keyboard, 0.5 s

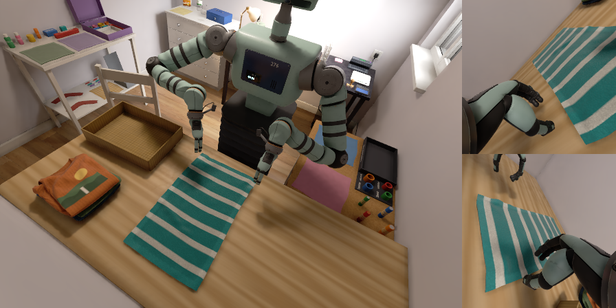R -55 682 631, 0 100 0, 11 0 -99, 40, tips 13 13 104, 18 66 105, 4 66 105. L 195 682 495, 0 100 0, 40 0 92, 40, tips 12 -13 104, 18 -65 105, 4 -66 105. Base. Camera 794, 9 75 66, 99 -12 0

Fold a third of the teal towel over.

R> d7 f25 w7 k1 e9 x3 thumb 0 1 0 index 0 -1 0 middle 0 -2 0 L> a7 f25 w17 k1 e6 x1 thumb 0 -1 1
